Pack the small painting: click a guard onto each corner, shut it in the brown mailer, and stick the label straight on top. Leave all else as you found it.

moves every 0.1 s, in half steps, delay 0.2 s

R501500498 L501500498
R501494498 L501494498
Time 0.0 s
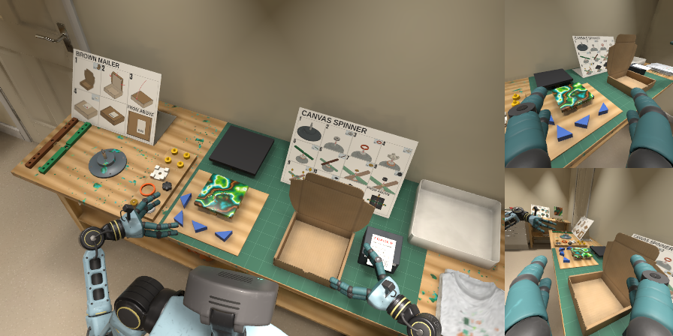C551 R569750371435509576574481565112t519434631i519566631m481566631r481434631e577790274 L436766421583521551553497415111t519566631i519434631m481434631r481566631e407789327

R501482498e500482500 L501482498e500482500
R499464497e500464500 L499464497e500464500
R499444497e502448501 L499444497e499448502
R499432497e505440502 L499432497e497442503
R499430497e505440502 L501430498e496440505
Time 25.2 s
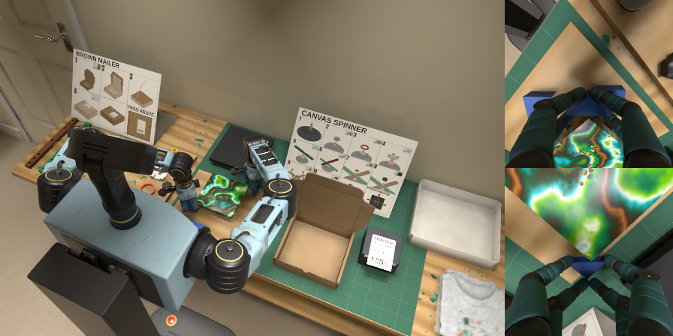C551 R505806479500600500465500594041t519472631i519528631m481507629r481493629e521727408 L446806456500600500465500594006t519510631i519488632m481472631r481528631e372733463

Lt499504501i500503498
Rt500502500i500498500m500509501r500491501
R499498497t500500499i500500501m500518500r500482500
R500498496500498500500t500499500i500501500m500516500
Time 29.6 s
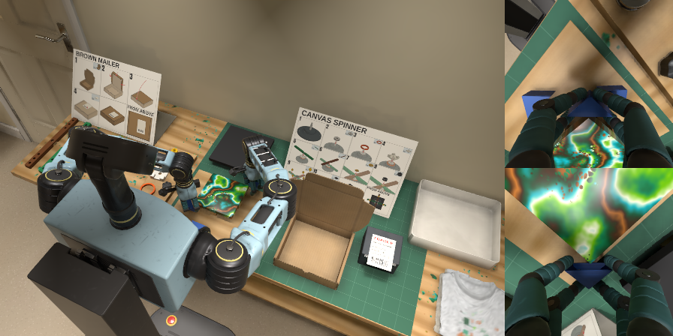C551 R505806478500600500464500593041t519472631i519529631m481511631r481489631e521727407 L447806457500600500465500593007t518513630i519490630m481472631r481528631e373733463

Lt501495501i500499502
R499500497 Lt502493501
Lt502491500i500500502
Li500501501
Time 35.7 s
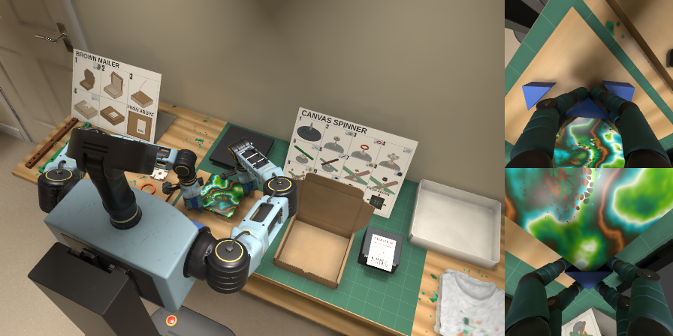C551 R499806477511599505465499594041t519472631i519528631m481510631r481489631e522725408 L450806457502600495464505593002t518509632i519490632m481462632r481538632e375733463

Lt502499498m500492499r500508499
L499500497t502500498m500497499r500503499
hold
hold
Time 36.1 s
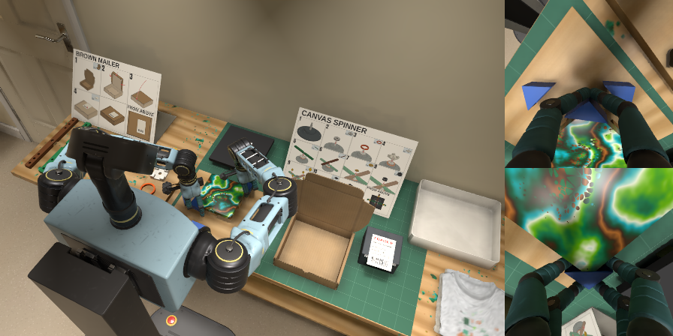C551 R499807477511599505465499594041t519472631i519528631m481510631r481489631e522726408 L450806457502600495464505593000t518508632i519495631m481447631r481553631e375733463

hold
Rt500491500i500509500m500497500r500503500
Rt500474499i500515500m500495500r500506500
Rt500472498i500515500m500493500
Rt500473495i500515499r500506500
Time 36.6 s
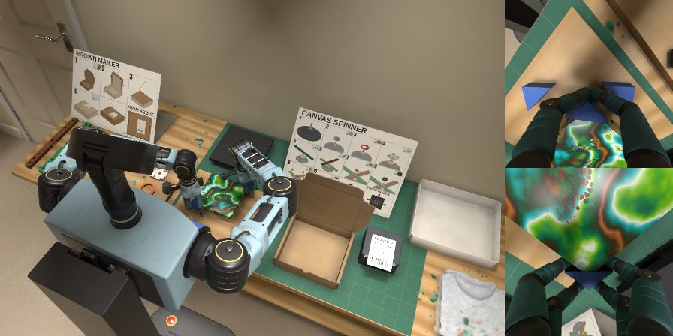C551 R499806477511599505465499594049t519467631i519532631m481511631r481489631e522726408 L450806457502600495464505593000t519509631i519495631m481447631r481553631e375734463

Rt500490499i500513499m500499500r500501500
Rt500502502i500509500m500502500r500498500
Rt500508503i500506500m500503500
hold
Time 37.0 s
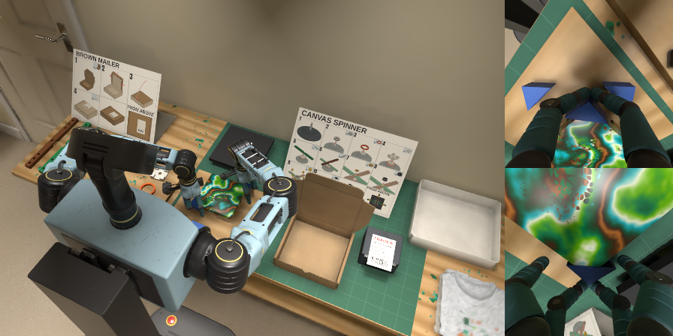C551 R499806477511599505465499594094t519439629i519549631m481505631r481495631e522725408 L450806457502600495464505593000t519509631i519495631m481447631r481553631e375734463

hold
R496498494496498509500t500502500 L508498501505500502500
R491498492491498520500t500501500 L517498505509500504500
R485498489490498522500 L523498508
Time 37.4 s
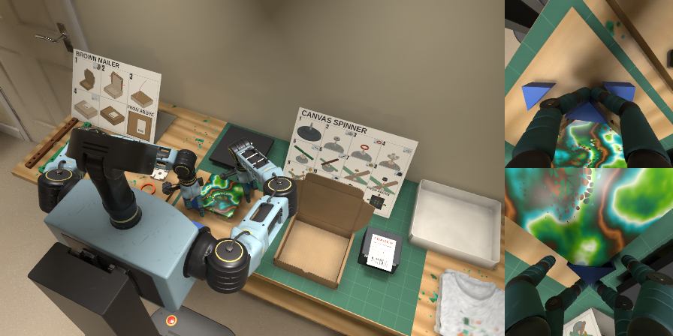C551 R499806477511599505465499594091t519446631i519553631m481508631r481492631e522725408 L450806457502600496464505593000t519509631i519495631m481447631r481553631e375734463

R483498488 L524498506
R481498489496500509500 L521498507
R479498489 L519498506
R479498489 L517498505503500499500
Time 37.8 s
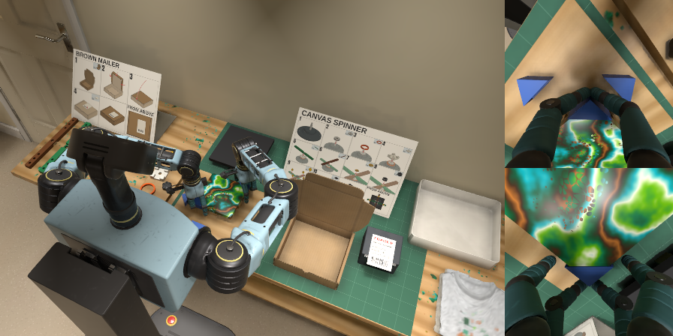C551 R497806476501600501464500593090t519447631i519553631m481508631r481492631e522727407 L453806459500600499464501593000t519509631i519495631m481447631r481553631e378734463

R478500490m500499499r500501499 L517498505t499498499
R484500493m500497498 L512498503t498498499
R491500496m500494496r500505497 L503498499t497496499
R502500501m500492496r500507496 L492498494t496495498
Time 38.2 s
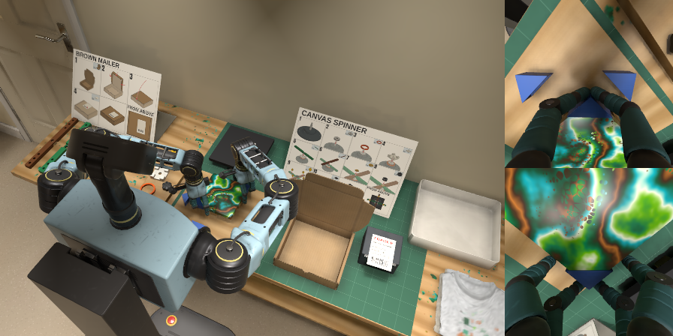C551 R496806475501600500465500594090t519447631i519553631m481511632r481490632e523727407 L454807459499600500464500593000t520509631i519494631m481447631r481553631e380734463

R513500506m500490495r500509496 L482498490t496494498
R515498505 L482498490
R512498503m500498500r500502500 Lt502501500
Rm500500502r500500502 Lt506505501
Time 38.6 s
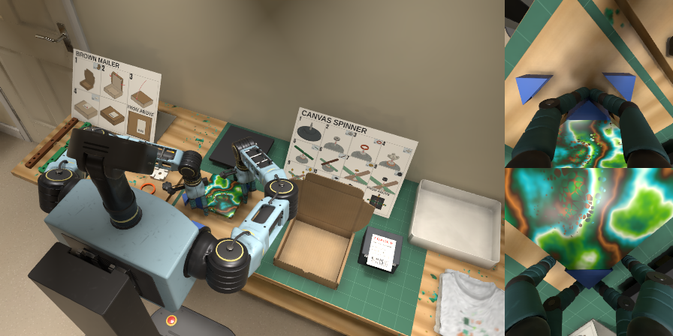C551 R497807476500600500464500593090t519447631i519553631m481508630r481491630e522727407 L453806459500600500464500593000t516506630i519494632m481447631r481553631e379734463

Lt504504501
Rm500502502r500498501 Lt501501500
Rm500501500r500499500 Lt499499500
Rt500506500i500494500m500517501r500484501 Lt499511500i500487500m500524500r500476500
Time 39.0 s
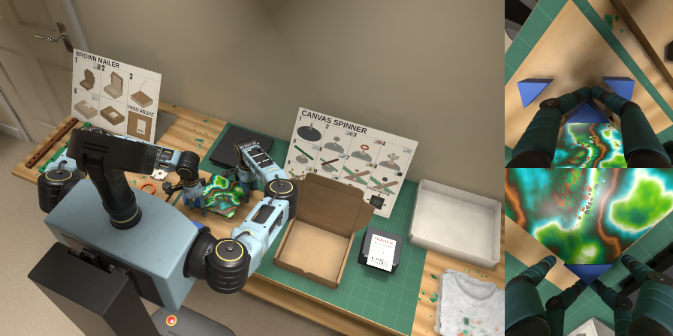C551 R498806476500600500464500593090t519447631i519553631m481507631r481492632e522727407 L452806458500600500464500593000t520509631i519495631m481447631r481553631e377734463

Rt500512500i500487500m500527500r500473500 Lt499522500i500471500m500519500r500481500
Rt500512500r500476499 Lt499523500
Rt500512500i500488500m500515499
Rt500499500i500499500m500503499r500497499 Lm500503500
Rt500502500i500494500m500492498r500508498 Lm500504500
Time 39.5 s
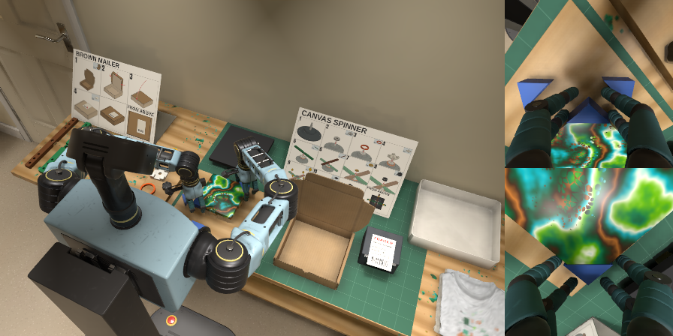C551 R498806476500600500464500593070t519457631i519544631m481528632r481471632e522727407 L452806458500600500464500593038t519528631i519474632m481463631r481537631e377734463

Rt500507499i500487499m500483496r500517496 Lt500501500r500497500
Rt500512499i500481498m500480495r500520495
Rt500504500i500498500m500509501r500491501 Lm500504500r500496500
Rt500504500i500498500
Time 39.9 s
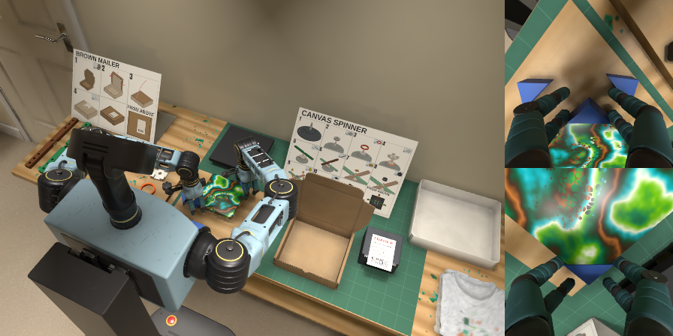C551 R498806476500600500464500593059t519462631i519537631m481526630r481474630e522727407 L452806458500600500464500593052t518534631i519466631m481463631r481537631e377734463

Lm500505500r500495500
Rt500505500i500496500
Rt500505500 Lm500505499
Rt500503500i500495500m500495500r500505500 Lr500495499
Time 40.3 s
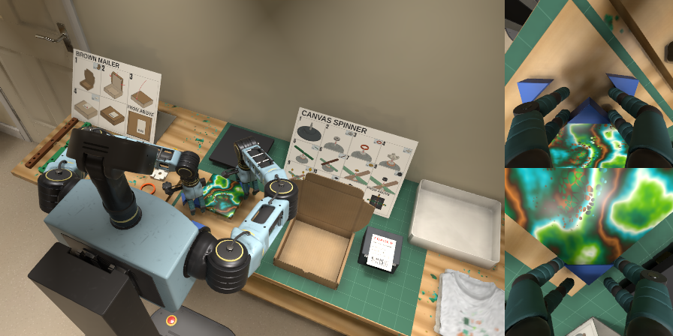C551 R498806476500600500464500593059t519463631i519538631m481530631r481470631e522727407 L452806458500600500464500593052t518534631i519466631m481464631r481537631e377734463

Rt500506500i500489499m500489499r500511499 Lm500505499r500494499
Rt500509499i500485498m500485498r500515498 Lm500505499
R503498497t500508499i500487498m500490498r500510498 L499498497
R505498498t500505499i500491499m500498499r500502499 L498498495
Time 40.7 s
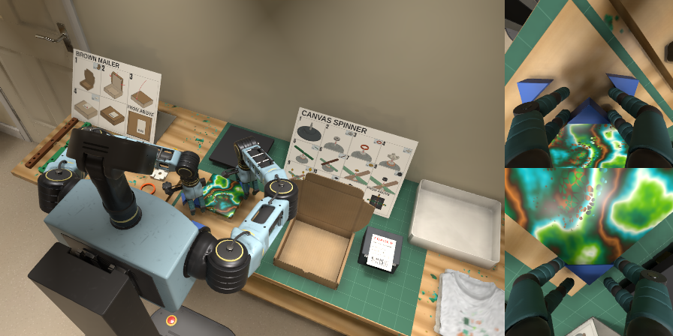C551 R498806476500600500464500593058t519463631i519537631m481528631r481472631e522727407 L452806458500600500464500593052t518534631i519466631m481464631r481536631e377734463

R510498498t500499500i500499500m500510502r500490502 Lm500506500
R510498498m500510502 L498498495m500505500r500495500
R508498497i500499500
R505498498t500501500i500499500
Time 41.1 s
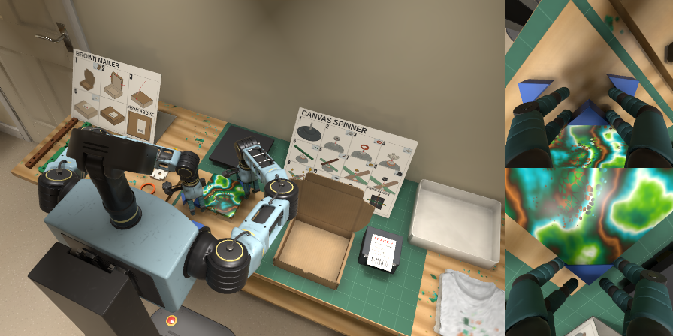C551 R499806476500600500464500593059t519462631i519538631m481526631r481474630e522727407 L451806458500600500464500593052t518534631i519466631m481467631r481533631e377734463

Rt500504500i500496500m500499500r500501500 Lm500498500r500502500
Rt500506500i500493500m500495499r500506499 Lm500496500r500504500
Rt500506499i500491499m500493498r500507498
Rm500495499r500505499
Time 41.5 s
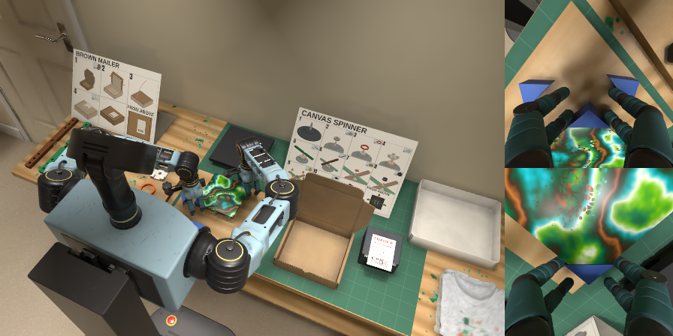C551 R500806476500600500464500593060t519462631i519538631m481530631r481469631e523727407 L451806458500600500464500593052t518534631i519466631m481469631r481531631e377734463

R501496498t500503500i500494500m500499500r500501500 L497496497t500503500i500497500m500496500r500504500
R513486501t500501500i500498500m500502501r500498501 L488478493
R520470504t500499500i500501500m500504501r500496501 L479458489500498500500
R516446498500498500500t500498500i500503500m500505500r500495500 L477438492500486500500
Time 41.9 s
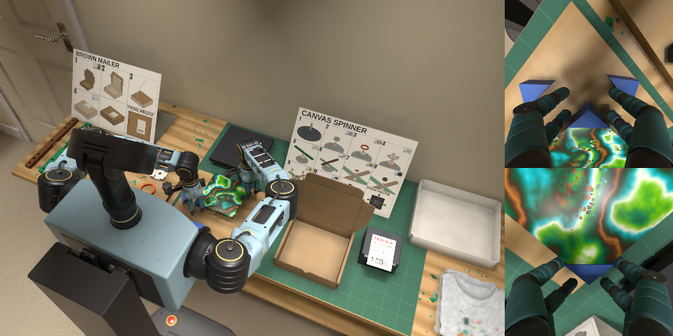C551 R500806476500600500464500593059t519463631i519537631m481525630r481475630e523727407 L451806458500600500464500593055t518536631i519465631m481465631r481535631e377734463

R501430487500492500500t500498500m500504500r500496500 L481430498500470500500
R476436459500482500500e540464485 L488444508500444500500
R455456434500472500500t500502500i500499500m500507500r500493500e542472479 L490466513499422502500
R436478413498464499500i500497500m500507500e543478473 L490486518499398502500
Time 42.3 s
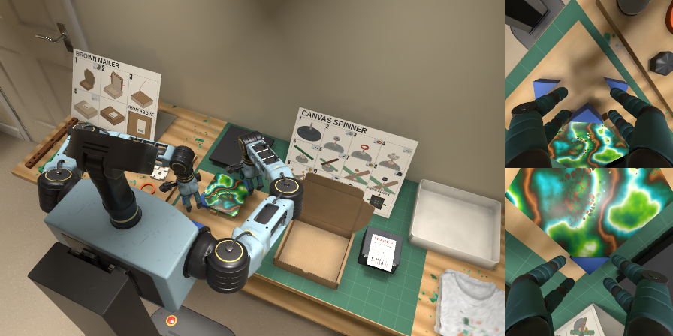C551 R502799476500600500462500593063t519461631i519540631m481530631r481470631e525724406 L448797457500600500456500590058t518537631i519463631m481463631r481537631e373731463

R427492402498460499500 L489496521500382500500
R423498396497458501500 L486502522500368500500e485510494
R421502396497456501500 L485502524500360500500
R421502396497456501500 L484502526500356500500
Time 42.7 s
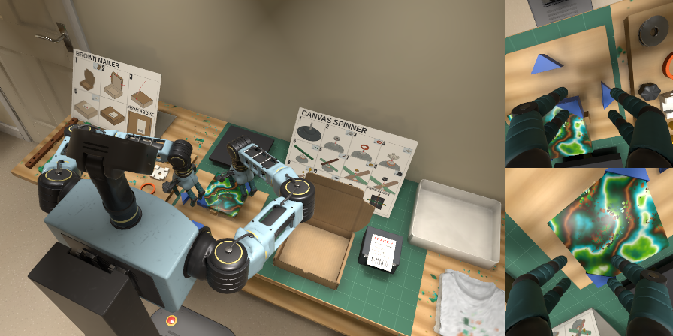C551 R492795464500600501446500584059t519463631i519538631m481536631r481464631e532720402 L447795460500600500417500556058t518537631i519463631m481463631r481537631e371731463

R421504396497456501500 L485502524500356500500
R418502398497456501500 L485502524502362501500
R412502407499456502500 L486502522502368501500
R402502424499456502500e466506527 L487502520502382501500
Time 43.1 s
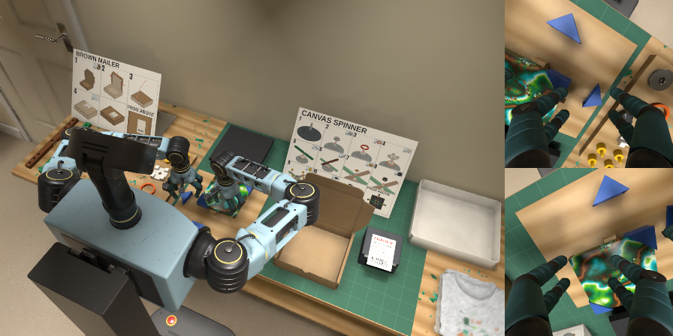C551 R481795449500600501429500570059t519463631i519537631m481536631r481464631e535720399 L445795464500600499401500484058t518537631i519463631m481463631r481537631e369733462

R394502443500456500500 L489502519500396500500e491506496
R400502465498462499500 L492502514501418498500
R412500481498468499500 L493500510501436498500
R440500491 L496498505502460501500
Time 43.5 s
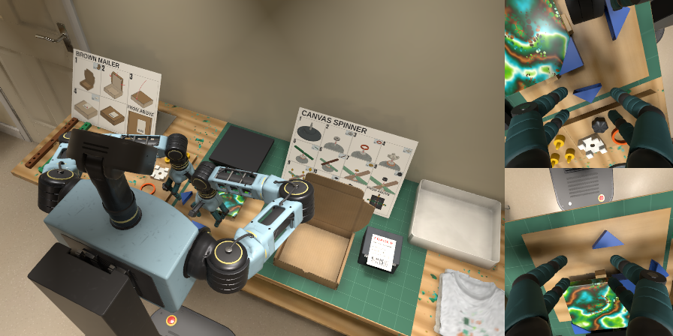C551 R466796438500600501414500552059t519463631i519537631m481536631r481464631e532721402 L443796467500600499430499429058t518537631i519463631m481463631r481537631e367735460

hold
R486500496
L501500498500498500500
L501500498
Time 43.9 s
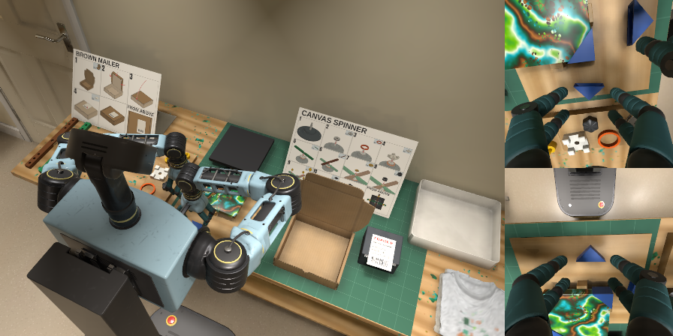C551 R456796437501600500409501542059t519463631i519537631m481536631r481464631e524722407 L442796469500600500447500415058t518537631i519463631m481463631r481537631e366735460

hold
R501502498t500505500i500495499m500495500r500505500 L501502498t500495500i500505500m500505500r500495500
R503522499 L498522499
R505544498t500505500i500495500m500495500r500505500 L498542499t500495500i500505500m500505500r500495500
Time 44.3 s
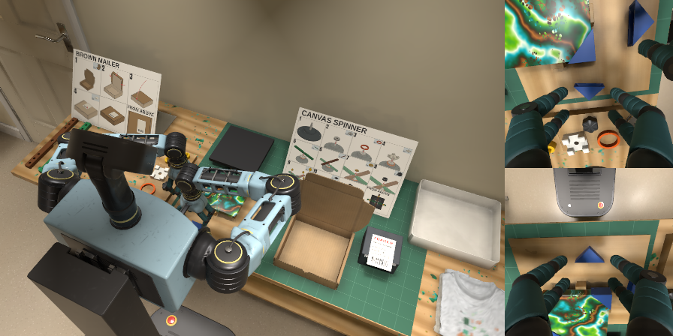C551 R456796437500600500409501542058t519463631i519537631m481536631r481464631e524722408 L442796469500600500448500415057t518537631i519463631m481463631r481537631e366735460

R503560497t500505500i500495500m500495500r500505500 L498558499t500495500i500505500m500505500r500495500
R503564497t500504500i500495500 L498562499t500499500i500501500m500501500r500499500
R501560498t500506499i500492499m500491499r500509499 L498560499t500493499i500510498m500510499r500490499
R501554498t500501500i500498500m500498500r500502500 L497556497t500498500i500503500m500503500r500497500
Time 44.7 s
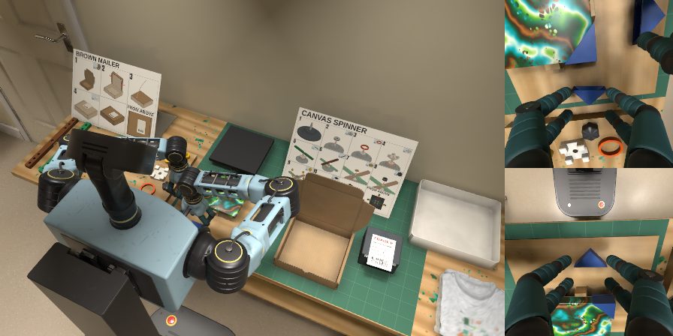C551 R457802437500600499409501542045t519470631i519531631m481531631r481470631e523725407 L442802469500600499448499415045t518530631i519469631m481469631r481531631e367737459

R501538498 L499540497t500493498i500510498m500509498r500491498
Lt500501500i500498500m500498500r500502500
Lm500498501r500502501
Rr500499500 Li500496501
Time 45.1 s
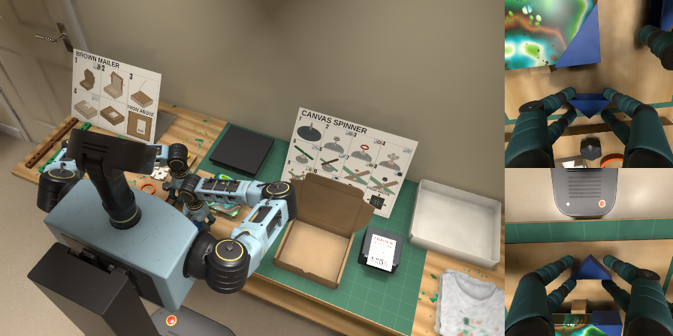C551 R457810437500600499409501542040t519472631i519528631m481527631r481473631e522729407 L442810469500600499448499415033t518525630i519476630m481475630r481525630e367740458

hold
Lr500501500
Lm500508500r500492500
Lm500508501r500492501
Lm500508501r500492501
Lm500508500r500492500
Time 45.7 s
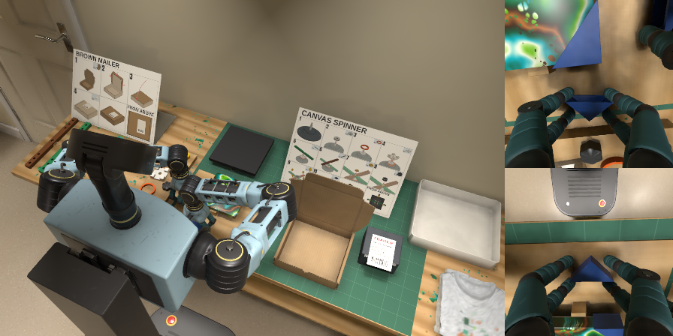C551 R457811437500600500409500542040t519472631i519528631m481528631r481472631e522730406 L442811469500600500447500415040t518528631i519472631m481473631r481527631e367741458

Lm500509499r500490499
Lm500510499
Lm500506499
hold
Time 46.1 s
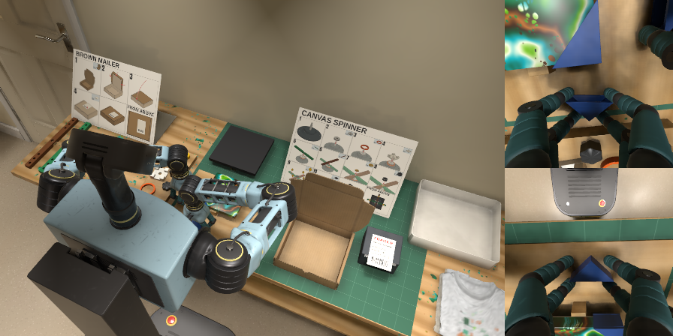C551 R457811437500600500409500542040t519472631i519528631m481528631r481472631e522730406 L442811469500600500447500415040t518528631i519472631m481483632r481516632e367741458

Lm500502500r500497500
Lm500503499r500496499
Lr500495499
Lm500504499r500495499
Lm500505499r500494499
Lr500495498
hold
Rt500508500i500492500
Rt500514500i500493501
Rt500514500i500493501
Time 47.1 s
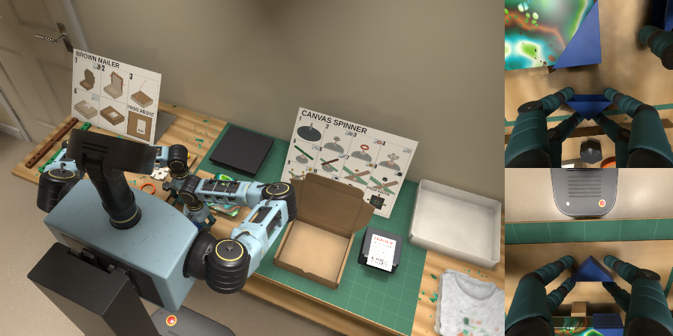C551 R457811437500600500409500542040t519472631i519528631m481528631r481472631e522730406 L442811469500600500447500415040t518528631i519472631m481489632r481510631e367741458

Rt500511500i500493501
Ri500491500
Ri500491499
hold
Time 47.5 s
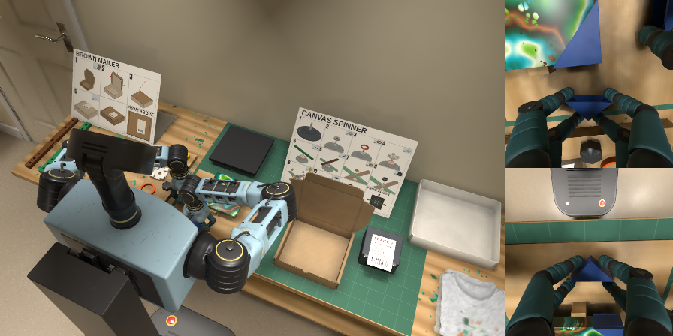C551 R457811437500600500409500542018t519486631i519520632m481528631r481472631e522730406 L442811469500600500447500415040t518528631i519472631m481489632r481510631e367741458

hold
Ri500495499
Ri500493499
Rt500500499i500492498
Ri500492498
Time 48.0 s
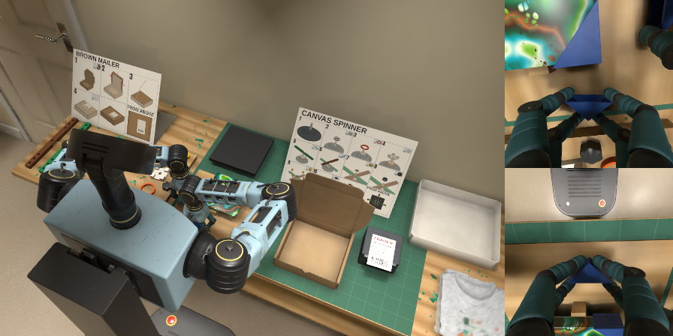C551 R457811437500600500409500542008t519489631i519513631m481528631r481472631e522730406 L442811469500600500447500415040t518528631i519472631m481489632r481510631e367741458

Rt499502498
Rt499504498i500496498
Rt499506498i500498498
R499494497 L501494498
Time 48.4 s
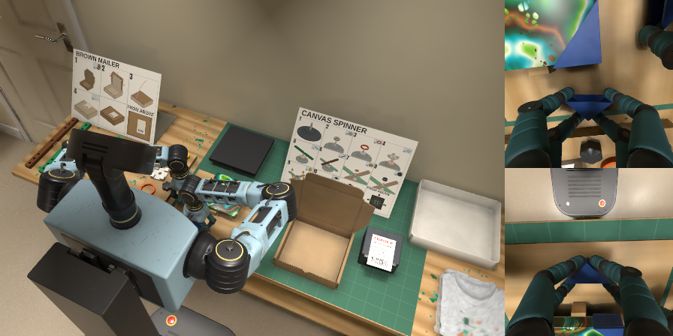C551 R457811437500600500409500542005t519487631i519509631m481528631r481472631e522730406 L442811469500600500447500415040t518528631i519472631m481489632r481510631e367741458

R499472497 L501470498
R501442498 L503442499
R512418499500492500500e526452500 L509416508500506500500
R527410499500482500500 L522406520500514500500
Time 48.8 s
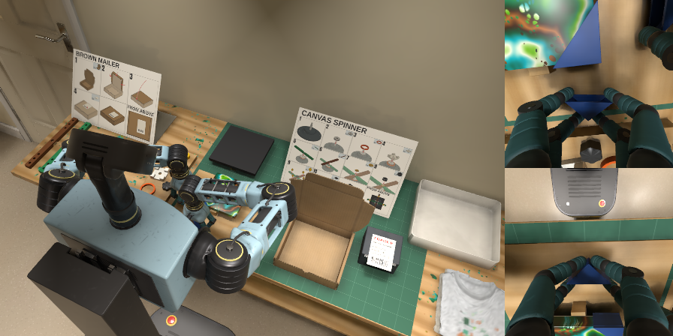C551 R457810437500600500409500542005t518489630i519511631m481528631r481472631e522729407 L442810469500600500447500415040t518528631i519472631m481489632r481510631e367740458

R555428500500464500500 L543426547500532500500
R582454501500446500500 L565454572500548500500
R610478502500428500500 L583480591500560500500
R626492503500416500500 L593492602500566500500e617478516
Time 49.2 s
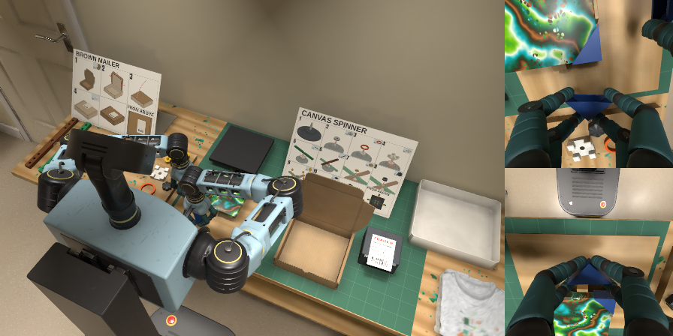C551 R460798437500600500406500535005t518490630i519511631m481528631r481472631e526722406 L444797472500600500442500418040t518528631i519472631m481489632r481510631e369736460

R626500501498416499500 L595498603502568501500e627472510
R616506500498422499500 L590504598503566499500
R591524501498438499500 L572522580503556499500
R565542502501454498500 L555540559503542497500
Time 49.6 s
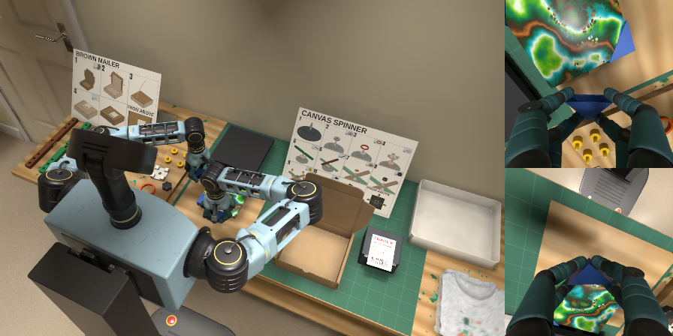C551 R477795438500600500400500496005t518490630i519511631m481528631r481472631e538717397 L457795486500600498419499441040t518528631i519472631m481489632r481510631e385733463

R539558502501472498500 L531558533
R518562504 L515564515
R506548501 L505550504503506499500
hold
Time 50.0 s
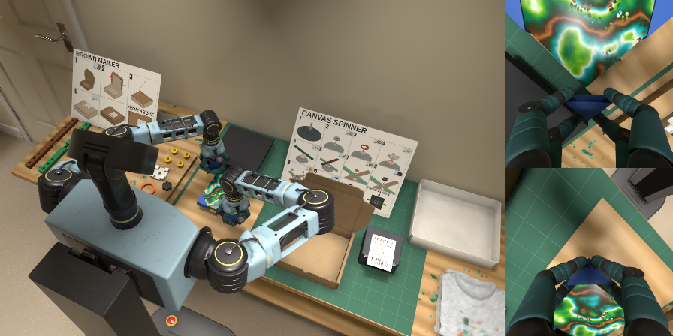C551 R489800438500600500405500468005t518490630i519511631m481528631r481472631e543717391 L468800497500600499407499463040t518528631i519472631m481489632r481510631e401732461

L499512497
hold
hold
hold
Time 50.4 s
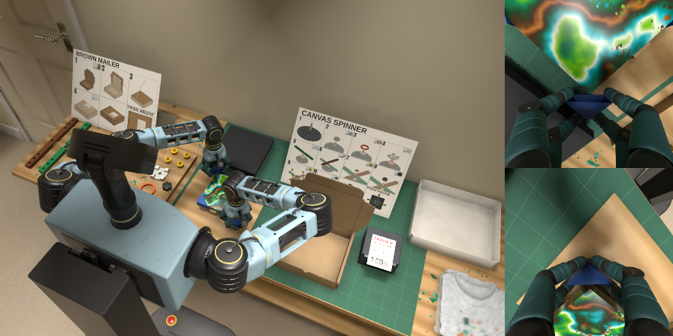C551 R490806438500600500406500465005t518490630i519511631m481528631r481472631e542720392 L468806498500600499406500466040t518528631i519472631m481489632r481510631e404734459

hold
R498498499
hold
R496498500e494494508
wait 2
R498498499
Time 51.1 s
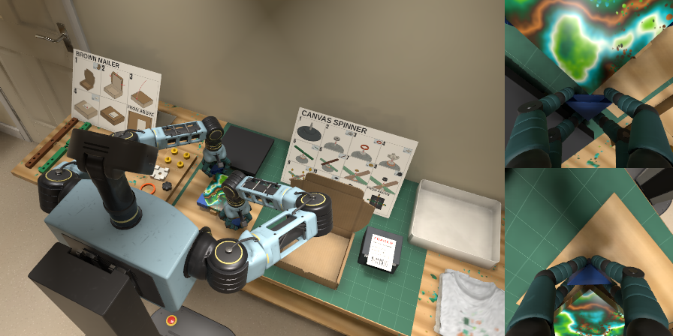C551 R490806438500600500406500465005t518490630i519511631m481528631r481472631e542720392 L468806498500600500406500466040t518528631i519472631m481489632r481510631e404734459

hold
hold
R498498505498500504500 L500496489501498498500
R496498514498500505500 L501494483502498496500
R495500515 L500496480
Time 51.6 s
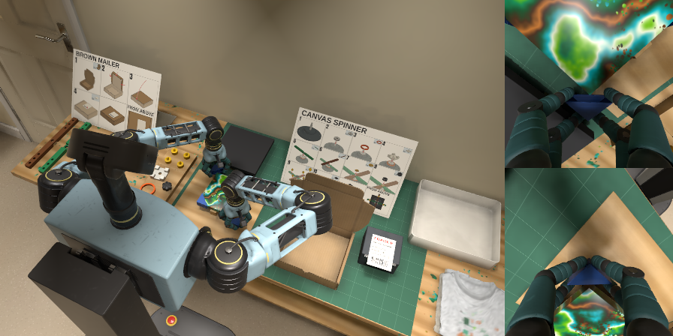C551 R490806439500600500406500465005t518490630i519511631m481528631r481472631e542719393 L468806498500600500406500466040t518528631i519472631m481489632r481510631e404734459

R494500513 L501498483
R494502508 L501500487501500498500
R495502507 L500500489
R497500507 L502500490
